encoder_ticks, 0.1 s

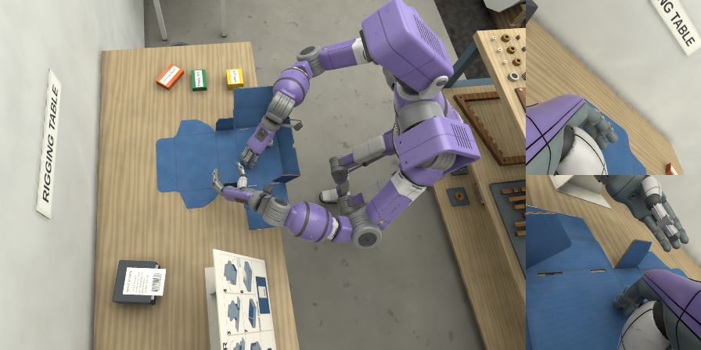R joints 72 25 -54 105 41 -76 20, 508 8 877, -1 0 -100, 76 65 -1, 92, tips 15 -7 124, 21 101 126, 4 99 125, -13 102 122. L joints 55 28 -19 89 75 -42 53, 630 95 975, 15 -97 -19, -96 -19 19, 58, tips 15 -10 125, 21 -83 125, 4 -84 125, -12 -84 122. Torso joints 423. Base. Camera 647 597 2108, -10 -38 -92, -99 12 6
2866,2328,1430,3248,2510,1189,2274,92,15,-7,124,21,101,126,4,99,125,-13,102,122,2672,2371,1833,3062,2902,1571,2646,58,15,-10,125,21,-83,125,4,-84,125,-12,-84,122,423,0,0,2048

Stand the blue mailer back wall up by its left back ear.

2858,2325,1423,3229,2506,1200,2266,93,15,-7,125,21,100,126,4,102,125,-13,101,122,2660,2333,1830,2998,2919,1598,2629,59,15,-10,125,21,-84,125,4,-84,125,-12,-85,122,423,0,0,2048
